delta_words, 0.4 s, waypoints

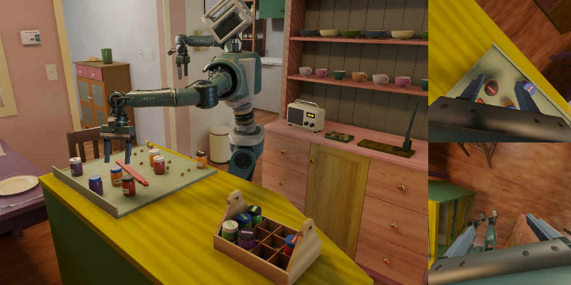R -193 323 2072, 0 100 0, 22 0 97, 110. L -345 461 1090, -6 95 -30, -98 0 21, 66. Base. Camera 624, 0 34 94, 100 1 0

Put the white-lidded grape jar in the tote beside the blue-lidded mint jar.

R right 0 L left 106 down 18 away 83 tipnear 2 cw 25 tipleft 1 B500500500
